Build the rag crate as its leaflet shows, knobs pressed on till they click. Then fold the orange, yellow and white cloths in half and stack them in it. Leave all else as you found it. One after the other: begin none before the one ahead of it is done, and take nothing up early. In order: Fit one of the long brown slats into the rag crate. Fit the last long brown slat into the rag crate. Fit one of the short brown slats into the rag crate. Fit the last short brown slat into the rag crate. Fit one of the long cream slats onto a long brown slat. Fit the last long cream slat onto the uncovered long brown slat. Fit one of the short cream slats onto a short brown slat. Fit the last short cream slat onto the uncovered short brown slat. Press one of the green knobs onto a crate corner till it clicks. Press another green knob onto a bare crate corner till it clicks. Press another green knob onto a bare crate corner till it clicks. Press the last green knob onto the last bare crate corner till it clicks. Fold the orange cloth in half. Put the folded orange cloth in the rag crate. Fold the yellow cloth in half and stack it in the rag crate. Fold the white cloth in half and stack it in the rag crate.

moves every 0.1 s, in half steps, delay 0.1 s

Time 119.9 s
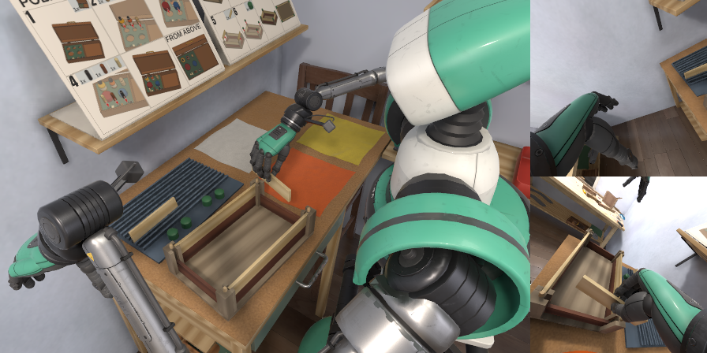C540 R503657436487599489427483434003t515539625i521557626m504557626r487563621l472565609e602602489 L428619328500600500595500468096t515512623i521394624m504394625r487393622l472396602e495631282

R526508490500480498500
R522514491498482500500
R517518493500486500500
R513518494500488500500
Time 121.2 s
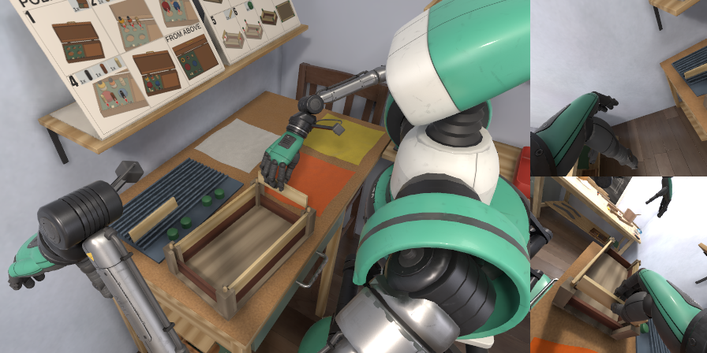C540 R509662433489598487440483422003t515539625i521557626m504557626r487563621l472565609e603599490 L428619328500600500595500468096t515512623i521394624m504394625r487393622l472396602e495631282

R500502498497498504500
hold
R500500500498500502500
hold
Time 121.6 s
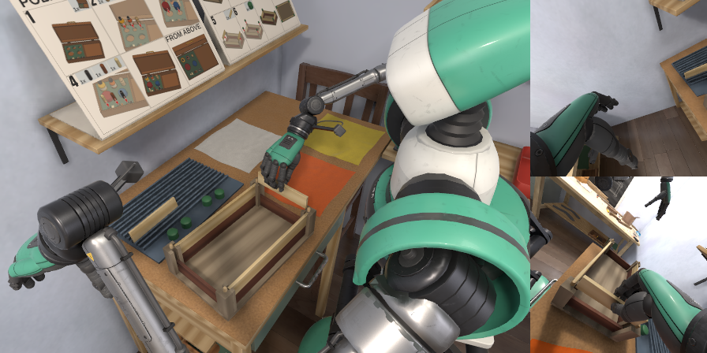C540 R509662433487598485440480422003t515539625i521557626m504557626r487563621l472565609e603598490 L428619328500600500595500468096t515512623i521394624m504394625r487393622l472396602e495631282

hold
R500500498502500498500
R503500496
R503500496
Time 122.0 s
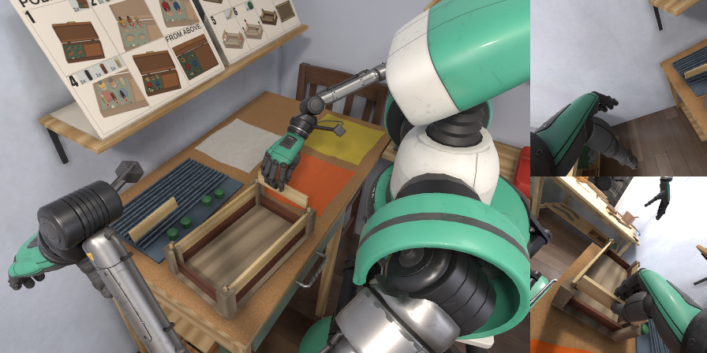C540 R509662433488598486440481422003t515539625i521557626m504557626r487563621l472565609e603598490 L428619328500600500595500468096t515512623i521394624m504394625r487393622l472396602e495631282

R500502498
R500506500
R500508500
R500510500
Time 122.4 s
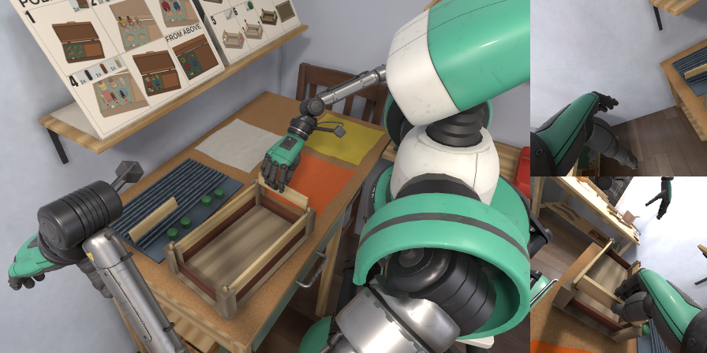C540 R509664433488598486440481422003t515539625i521557626m504557626r487563621l472565609e603599489 L428619328500600500595500468096t515512623i521394624m504394625r487393622l472396602e495631282

R500510500
R500512500
R502514500
R502516500
